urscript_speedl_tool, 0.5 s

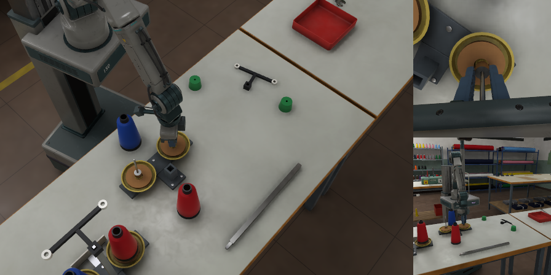R -101 1196 708, 1 100 1, 4 -1 100, 21. Base. Camera 1264, 0 86 51, 100 0 0

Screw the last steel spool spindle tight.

speedl(in_tool([0.000, 0.000, 0.000, 0.01, -0.01, 2.09]), a=5)
rq_move(255)
set_base([0.000, 0.000, 0.000])
